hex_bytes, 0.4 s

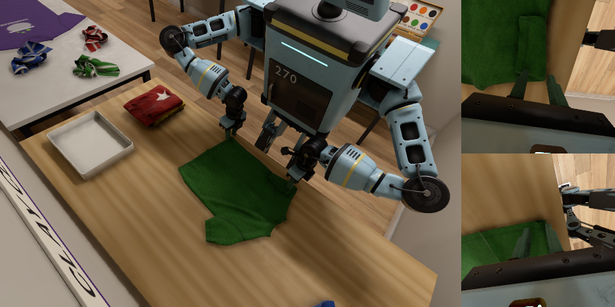R 80 805 752, 1 100 1, 74 -1 67, 28. L 326 803 514, -3 100 -1, 75 3 66, 36. Base. Camera 844, 8 78 62, 100 -10 0

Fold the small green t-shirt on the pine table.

7E78358B7800800800BE27EC8218C0800800800AC4800800800
